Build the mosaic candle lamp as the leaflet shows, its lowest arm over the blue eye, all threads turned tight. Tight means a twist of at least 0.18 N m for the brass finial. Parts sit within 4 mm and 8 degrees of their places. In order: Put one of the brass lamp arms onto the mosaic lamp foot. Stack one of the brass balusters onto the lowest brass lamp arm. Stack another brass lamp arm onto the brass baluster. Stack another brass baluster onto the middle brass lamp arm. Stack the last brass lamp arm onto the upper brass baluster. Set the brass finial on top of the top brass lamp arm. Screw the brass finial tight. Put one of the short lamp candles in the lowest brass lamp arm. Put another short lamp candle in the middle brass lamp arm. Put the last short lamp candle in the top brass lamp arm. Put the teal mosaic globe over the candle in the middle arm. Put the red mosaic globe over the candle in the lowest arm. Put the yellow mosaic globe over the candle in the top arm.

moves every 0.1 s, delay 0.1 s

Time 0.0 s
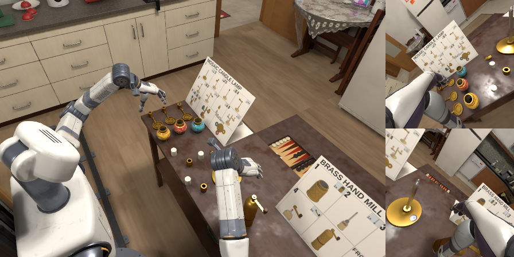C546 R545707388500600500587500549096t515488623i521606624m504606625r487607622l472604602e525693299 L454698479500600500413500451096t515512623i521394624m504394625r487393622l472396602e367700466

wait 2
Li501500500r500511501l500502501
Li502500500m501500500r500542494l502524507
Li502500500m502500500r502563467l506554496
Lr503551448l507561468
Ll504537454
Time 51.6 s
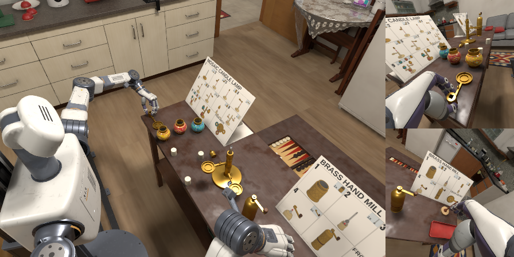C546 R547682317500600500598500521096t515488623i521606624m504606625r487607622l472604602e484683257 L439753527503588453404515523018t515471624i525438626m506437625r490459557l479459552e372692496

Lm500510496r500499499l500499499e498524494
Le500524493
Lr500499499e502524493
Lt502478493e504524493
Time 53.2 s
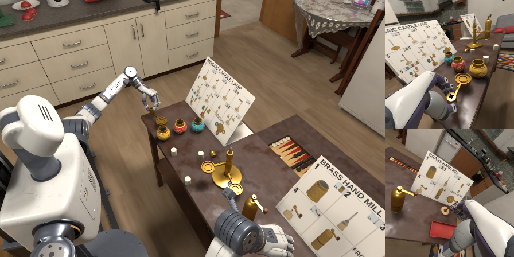C546 R547682317500600500598500521096t515488623i521606624m504606625r487607622l472604602e484683257 L445740522510588455401515507018t515471624i525438625m506438625r490457556l478458551e370720483

L529464467499480499500
L532467464499480499500
L534470462499481499500
L535473460499482499500
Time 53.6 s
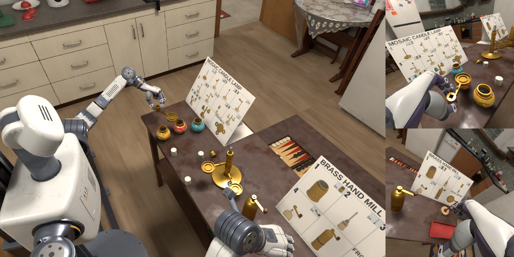C546 R547682317500600500598500521096t515488623i521606624m504606625r487607622l472604602e484683257 L455728511521588458403515483018t515471624i525438625m506438625r490457556l478458551e367724479

L536476459499482500500
L537478459500483499500
L537480459500485499500
L537481459499487499500
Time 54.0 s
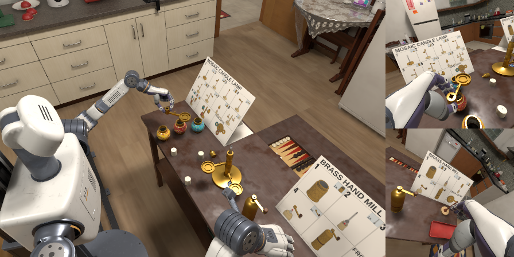C546 R547682317500600500598500521096t515488623i521606624m504606625r487607622l472604602e484683257 L470718495530588465410515460018t515471624i525438625m506438625r490457556l478458551e368725479

L538482459499487499500
L539482459499488499500
L539482458499488499500
L537482460499489500500e547477518
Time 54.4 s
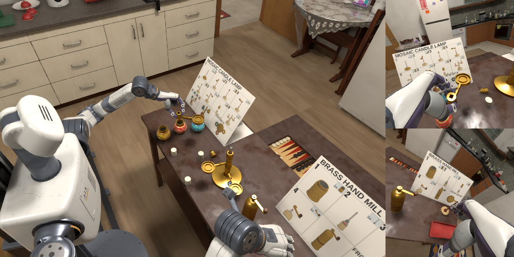C546 R547682317500600500598500521096t515488623i521606624m504606625r487607622l472604602e484683257 L485711479537588470418515445018t515471624i525438625m506438625r490457556l478458551e377718486

L536484462500489499500e557489508
L537484463500490499500e567501496
L538484461500490499500e572503489
L539482459499490499500e576501481
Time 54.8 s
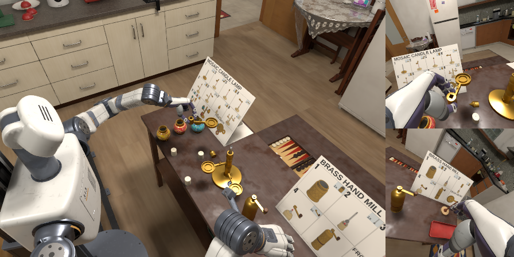C546 R547682317500600500598500521096t515488623i521606624m504606625r487607622l472604602e484683257 L499705464541588476427516433018t515471624i525438625m506438625r490457556l478458551e399713490

L539482458500490499500e576499474
L540482458500491499500e572497468
L539483459500491499500
L539483458500491499500
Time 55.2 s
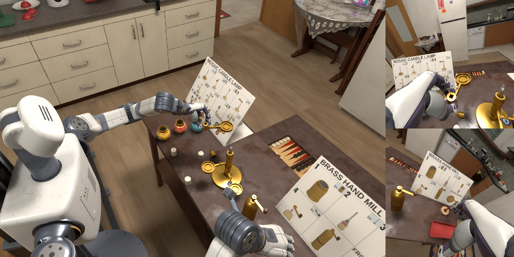C546 R547682317500600500598500521096t515488623i521606624m504606625r487607622l472604602e484683257 L515698448544588481437516424018t515471624i525438625m506438625r490457556l478458551e428712480

L539483459500491500500
L538485460500491500500
L535487463500492499500
L527493471500494499500
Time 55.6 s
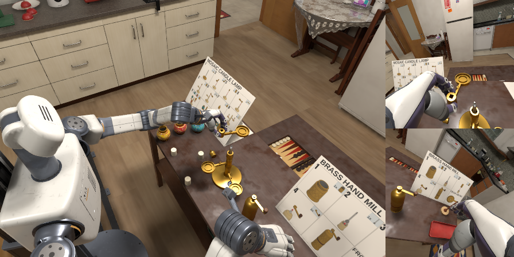C546 R547682317500600500598500521096t515488623i521606624m504606625r487607622l472604602e484683257 L532692430546588487448515416018t516471624i525438625m506438625r490457556l478458551e455706460

L517501482500496499500
L509505492
L503504497e501499499
hold
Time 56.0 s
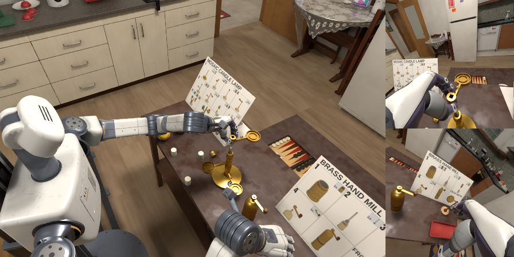C546 R547682317500600500598500521096t515488623i521606624m504606625r487607622l472604602e484683257 L539692423547588490452515414018t516471624i525438625m506438625r490457556l478458551e459705455

hold
hold
L500500500501500500500
L500501500500501499500
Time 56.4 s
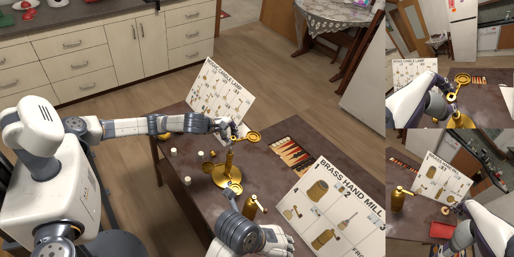C546 R547682317500600500598500521096t515488623i521606624m504606625r487607622l472604602e484683257 L539692423547588490452516414018t516471624i525438625m506438625r490457556l478458551e459704455

L499504500499502497500i497514495
L498507500498503496500
L498510500498504496500
L498511500499503496500
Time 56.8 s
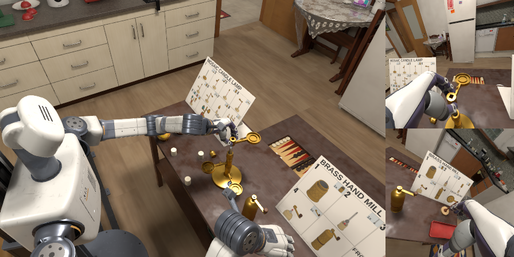C546 R547682317500600500598500521096t515488623i521606624m504606625r487607622l472604602e484683257 L538695423550586486449516415018t516471624i524438625m506438625r490457556l478458551e456708457

L499513500
L499514500
L500515499
L500515500
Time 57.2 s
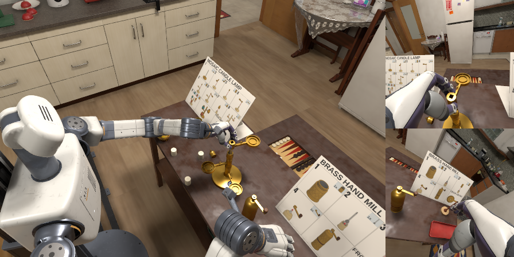C546 R547682317500600500598500521096t515488623i521606624m504606625r487607622l472604602e484683257 L538700423551585485449516416018t516471624i524438625m506438625r490457556l478458551e453712458

L500515500
L500514500
L499514500
L500510501
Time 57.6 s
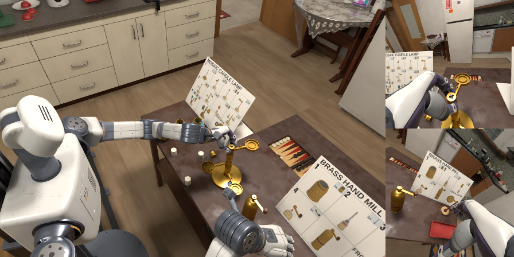C546 R547682317500600500598500521096t515488623i521606624m504606625r487607622l472604602e484683257 L538706423551585485449516416018t516471624i524438625m506438625r490457556l478458551e451714458

L500505500
hold
hold
hold
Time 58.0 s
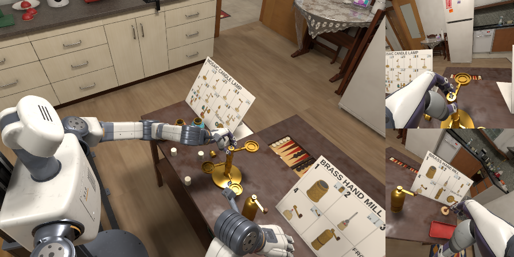C546 R547682317500600500598500521096t515488623i521606624m504606625r487607622l472604602e484683257 L538708423551585486449517416018t516471624i524438625m506438625r490457556l478458551e450716458

Lt501488497i498507498m500505499
Lt499500500i500500501m500501500
Lt500502500i500498500m500498500
Lt500504500i500496500m500496500
Lt500510500i500489499m500489500r500501502l500501501
Lt500510500i500487499m500488500r500502506l501503503
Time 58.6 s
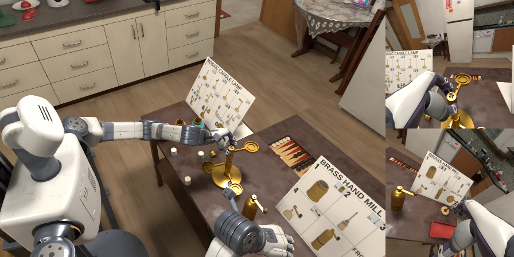C546 R547682317500600500598500521096t515488623i521606624m504606625r487607622l472604602e484683257 L538708423551585486449517416025t516474624i524434626m506434625r490457556l478458551e450716458

Lt500506500i499492499m500492500r500502506l500501504
Li499498500m500498500r500502504l500501503
Lr500500504l500499504
Lr500500504l501501504
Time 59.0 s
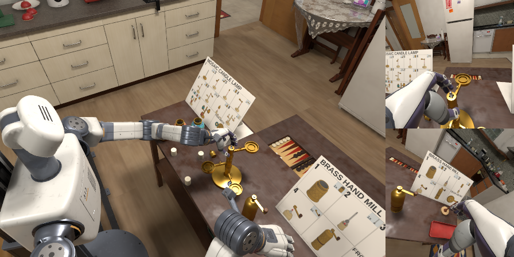C546 R547682317500600500598500521096t515488623i521606624m504606625r487607622l472604602e484683257 L538708423551585486449517416043t516482624i524424625m506425625r490460562l478460555e450716458

Lt499499500l501501504
Lr500500502
L497497503
L491491507e497495509
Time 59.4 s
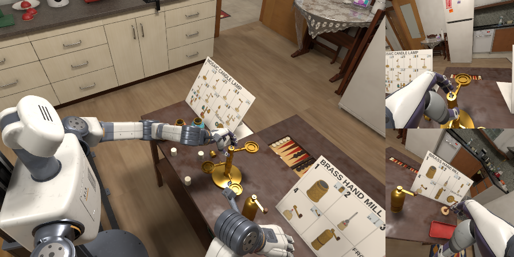C546 R547682317500600500598500521096t515488623i521606624m504606625r487607622l472604602e484683257 L538708423551585486449517416041t515481624i524425625m506425625r490460566l479461559e450716458

L486486512500500501500i500501500e495493513
L484484514500501502500e494492514
L485487520501502504500
L488490525502505506500
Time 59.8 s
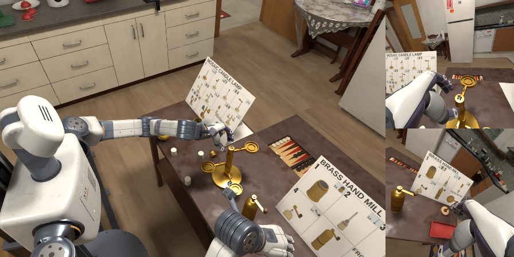C546 R547682317500600500598500521096t515488623i521606624m504606625r487607622l472604602e484683257 L533703428550585485448516416041t515481624i524425625m506425625r490460566l479461559e448713464

L491494531504507510500
L493497533506508513500
L493502531507509514500
L494508525508510514500
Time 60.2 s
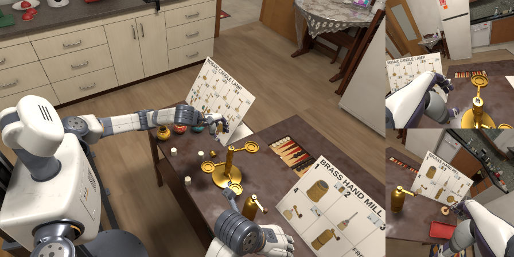C546 R547682317500600500598500521096t515488623i521606624m504606625r487607622l472604602e483683257 L529701438539591486440514421041t515481624i524426625m506425625r490460566l479461559e445710469

L496512518508511514500
L498516511509511514500
L499520506509511513500
L499524503510511513500
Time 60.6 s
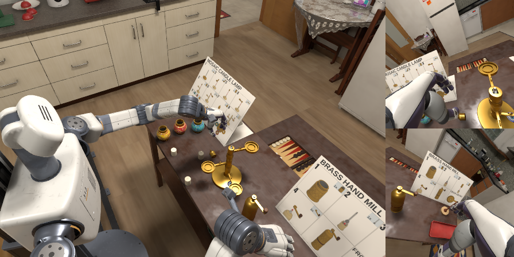C546 R547682317500600500598500521096t515488623i521606624m504606625r487607622l472604602e484683257 L527705446519598493427509432041t515481624i524426625m506425625r490460566l479461559e443706474

L500529501511511512500e499498502
L500532500511511511500
L501538501511511511500
L502543501511511510500
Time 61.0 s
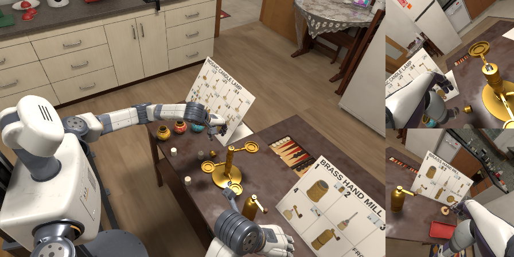C546 R547682317500600500598500521096t515488623i521606624m504606625r487607622l472604602e484683257 L526716448502600506416505445041t515481624i524426625m506425625r490460566l479461559e442705474

L502546502511511509500
L501546503509509507500
L500540504507506505500
L499534505
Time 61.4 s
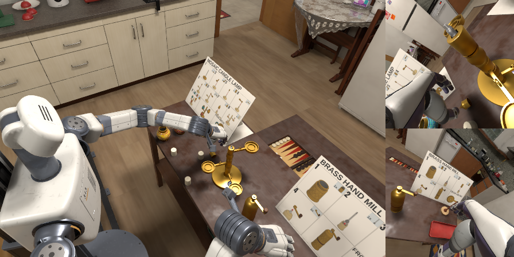C546 R547682317500600500598500521096t515488623i521606624m504606625r487607622l472604602e484683257 L526735449491597522409501459041t515481624i524426625m506425625r490460566l479461559e440710473

L499522504502502501500
L499511503
hold
hold
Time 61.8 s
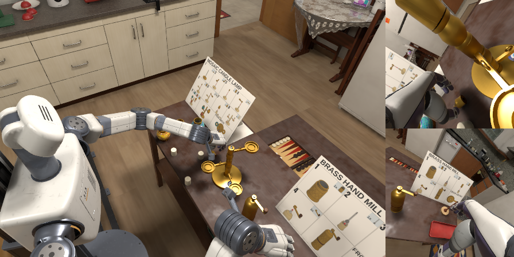C546 R547682317500600500598500521096t515488623i521606624m504606625r487607622l472604602e484683257 L526743451490596525408500461041t515481624i524426625m506425625r490460566l479461559e439712473

hold
L499508501
L499517503499499499500e494503503
L498522505
L498522505t500495500i500505500m500505500
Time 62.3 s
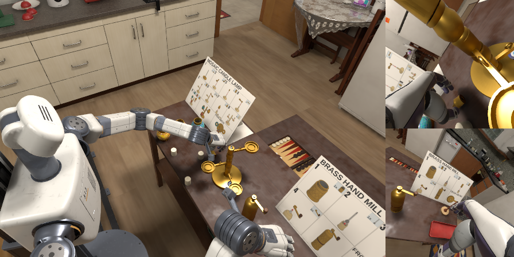C546 R547682316500600500598500521096t515488623i521606624m504606625r487607622l472604602e484683257 L526747451490597524408500461041t515481624i524426625m506425625r490460566l479461559e437713474

L497520505
L498517504i500505500
L499510503t500496500i500505500m500505500
Lt500496500i500505500
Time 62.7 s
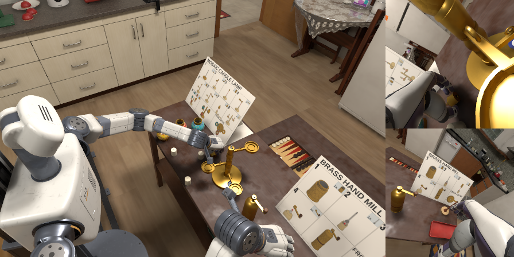C546 R547682317500600500598500521096t515488623i521606624m504606625r487607622l472604602e484683257 L525755453490597524408500461031t515477624i524431626m506430625r490460566l479461559e435716474

Lt500496500i500506500m500505500
L500500500t500501500i500506500m500505500
Lt500499500i500501500m501500500
Lt501489497i499504498m500503498r500500499l500500499
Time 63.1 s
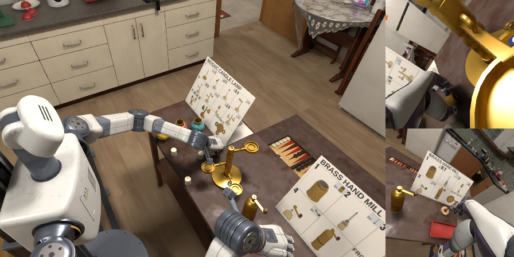C546 R547682317500600500598500521096t515488623i521606624m504606625r487607622l472604602e484683257 L525755453490597524408501461025t515475625i524436626m506434626r490460566l479461559e435716474

Lt502479494i499507497m500506497r500500497l501500497
Lt503475492i499510496m499510496
Lt502478493i499511496r500500497l501499497
L501494500i498512496m499511496r500500497l501500497
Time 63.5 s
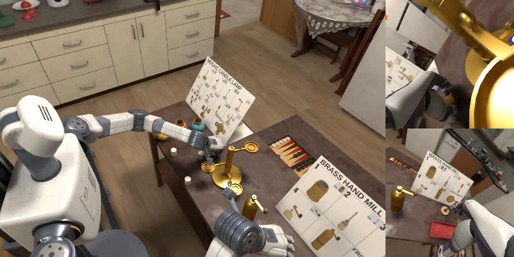C546 R547682317500600500598500521096t515488623i521606624m504606625r487607622l472604602e484683257 L525755453490597524408500461022t515472624i524436625m506435625r490460564l479461557e435716474

L501484499501501501500l500500498
L504473498504502502500r500500497l500500498
L507465497509504504500
L511460496513506505500t502478493m500510496r500499497l500499498
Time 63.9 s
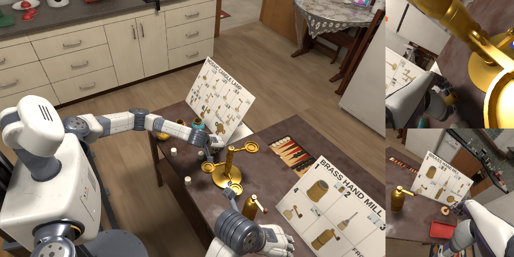C546 R547682317500600500598500521096t515488623i521606624m504606625r487607622l472604602e484683257 L526748453489596527407500462021t515472624i523436625m506435625r490460560l479461554e438712473

L513455496516508506500
L514453495517508506500
L513453495518508505500r500499498l500499499e525472490
L513455494518508505500e523471490
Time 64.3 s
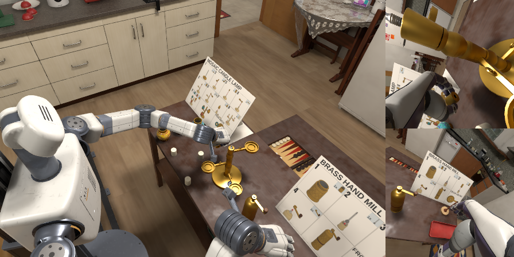C546 R547682317500600500598500521096t515488623i521606624m504606625r487607622l472604602e484683257 L531730452486586548404500472021t515472624i523436625m506435625r490459558l479460552e449703469

L512457494518508504500e520473490
L512459493518508504500r499499499l500499499e518475489
L511461493518508503500e516477489
L511464491518508503500e515476489
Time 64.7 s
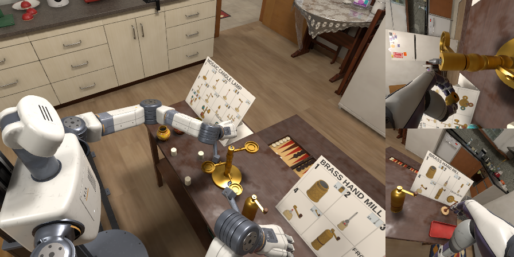C546 R547682317500600500598500521096t515488623i521606624m504606625r487607622l472604602e484683257 L535713451488571570401500483021t515472624i523436625m506435625r490458556l478459551e456692465

L510469490518508502500
L509474488518508502500
L507481485519508501500
L504486482518508501500
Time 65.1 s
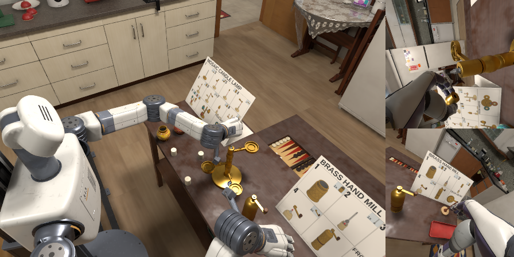C546 R547682317500600500598500521096t515488623i521606624m504606625r487607622l472604602e484683257 L540700447495551586400500494021t515472624i523436625m506435625r490458556l478458551e460685461

L502490480519508500500
L500492479518508500500
L499495477519509499500
L498495477518508498500
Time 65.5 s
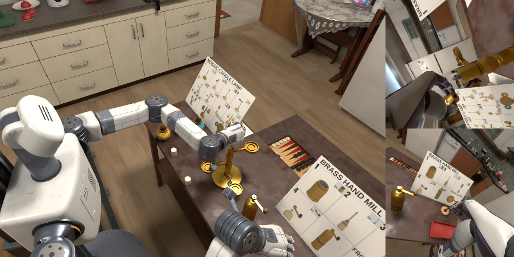C546 R547682317500600500598500521096t515488623i521606624m504606625r487607622l472604602e484683257 L541696441504531595400501504021t515472624i523436625m506435625r490458556l478458551e462684458

L497497476518508498500
L496498476518508498500
L495499476519508498500
L495500476518507497500e505494492
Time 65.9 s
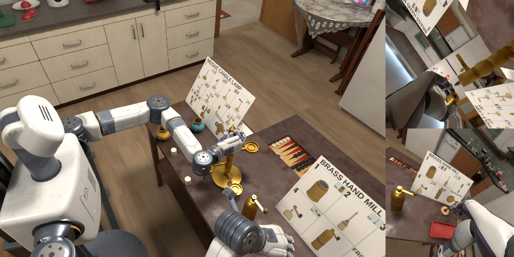C546 R547682317500600500598500521096t515488623i521606624m504606625r487607622l472604602e484683257 L540694430517503599401501517021t515472624i523436625m506435625r490458556l478458551e464683455

L495500478516507496500
L496504483512506497500
L498509488508504498500
L499510494505502499500
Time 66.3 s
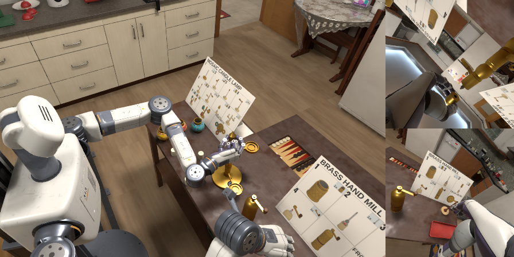C546 R547682316500600500598500521096t515488623i521606624m504606625r487607622l472604602e484683257 L538694422525482595403501526021t515472624i523436625m506435625r490458556l478458551e466682452

hold
hold
hold
L501504500501500501500
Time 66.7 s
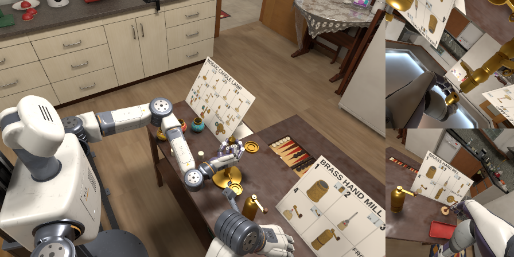C546 R547682317500600500598500521096t515488623i521606624m504606625r487607622l472604602e484683257 L538696421526479594404501527021t515472624i523436625m506435625r490458556l478458551e466683452

L501509500502500502500
L501511500503500502500
L501509500
L501507500
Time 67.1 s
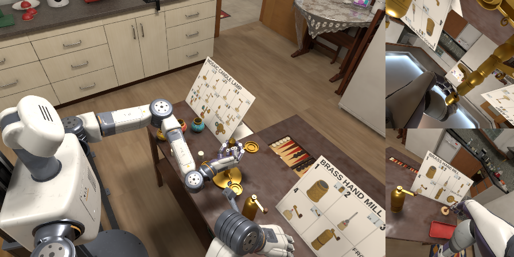C546 R547682317500600500598500521096t515488623i521606624m504606625r487607622l472604602e484683257 L539699421526477594404498527021t515472624i523436625m506435625r490458556l478458551e466685451

L500507499
L499507500500500501500
L499507500
hold
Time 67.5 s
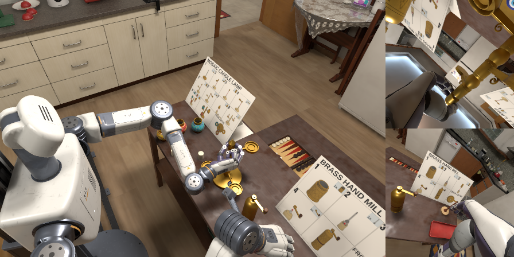C546 R547682317500600500598500521096t515488623i521606624m504606625r487607622l472604602e484683257 L539702421527477594404497527021t515472624i523436625m506435625r490458556l478458551e466686451

L500502500
hold
hold
L500500500
hold
hold
hold
L500500500
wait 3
Lt501480494i499511497r500499500
Lt501490498i500505499m500505498
L500501500t500501500i500499500m500499500r500501500
Lt500502500i500498500m500498500r500501500
Lt500504500i500496500m500496500
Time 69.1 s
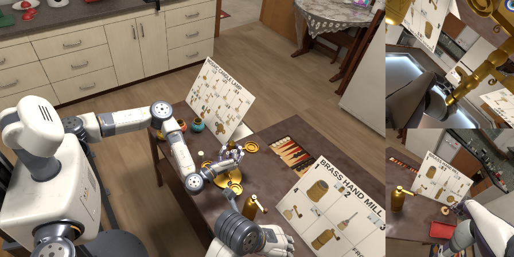C546 R547682316500600500598500521096t515488623i521606624m504606625r487607622l472604602e484683257 L539702421526477594404498527024t515473624i524435625m506434625r490458556l478458551e466686450

Lt500508500i500491500m500492500r500501502l500501502
Lr500501503l500501503
L500500500t500504500i500495500r500501507l501503504
Lr500501506l501501505
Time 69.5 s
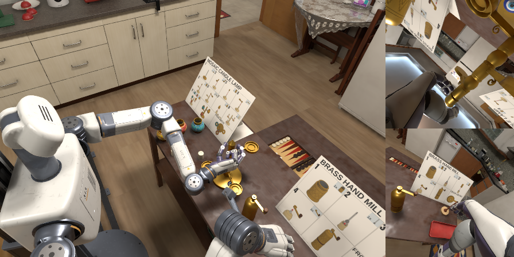C546 R547682317500600500598500521096t515488623i521606624m504606625r487607622l472604602e484683257 L539702421526477594404497527039t515481624i524426625m506426625r490459558l478459553e466687450

hold
Lr500500502l500500503
L500499500497500500500r500500502l500501502
L500497500493500501500r500500502l500500502
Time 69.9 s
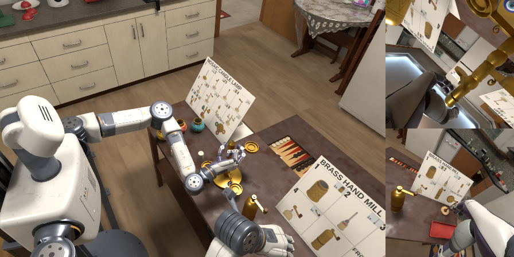C546 R547682317500600500598500521096t515488623i521606624m504606625r487607622l472604602e484683257 L539702421526477594404497527040t515481624i524426625m506425625r490460564l478461558e466687450

L501495501487500503500
L501494501484500504500l501500501
L501494501481499505500
L500494501481499505500
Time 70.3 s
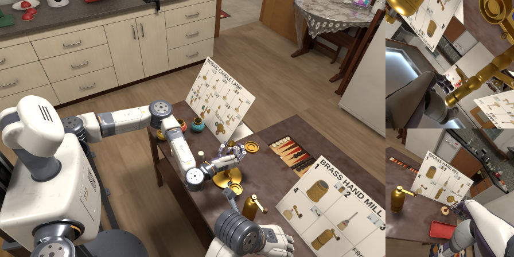C546 R547682317500600500598500521096t515488623i521606624m504606625r487607622l472604602e484683257 L539701422527499596404498527040t515481624i524426625m506425625r490460566l479461560e465687452

L501494501481500505500
L500495501480500505500
L500495501480500505500e497498506
L500495501480500505500
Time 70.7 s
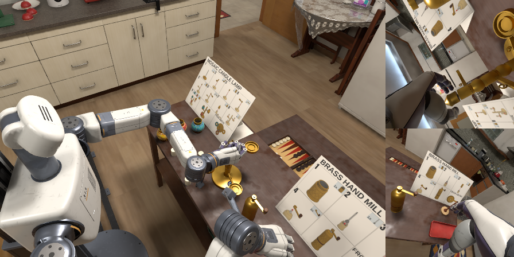C546 R547682317500600500598500521096t515488623i521606624m504606625r487607622l472604602e484683257 L539700422525526593404498527040t515481624i524426625m506425625r490460566l479461560e464687455

L501495501481500505500
L501497501481499505500
L501497502481499505500
L500497502480500505500
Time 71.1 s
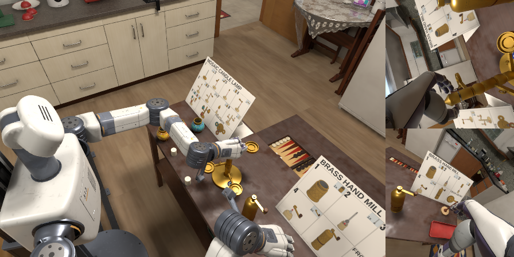C546 R547682317500600500598500521096t515488623i521606624m504606625r487607622l472604602e484683257 L539699422522552583404499526040t515481624i524426625m506425625r490460566l479461560e463687457

L500498503481500505500
L500498502481500504500
L501498502481500504500
L500498502481500505500
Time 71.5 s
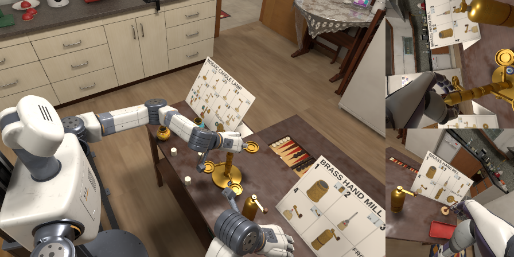C546 R547682317500600500598500521096t515488623i521606624m504606625r487607622l472604602e484683257 L539700422518573566404499527040t515481624i524426625m506425625r490460566l479461560e461689459

L500499503480500505500
L500499503480499505500e495502507
L501499503481499505500
L501499503481500505500
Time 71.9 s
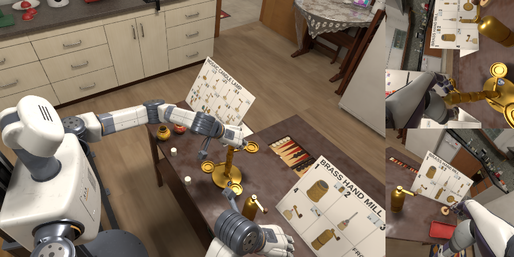C546 R547682317500600500598500521096t515488623i521606624m504606625r487607622l472604602e484683257 L539700422512587547404499526040t515481624i524426625m506425625r490460566l479461560e459691461

L500501503481500505500
L500501504481500505500
L501501504481500505500
L501502503480500505500
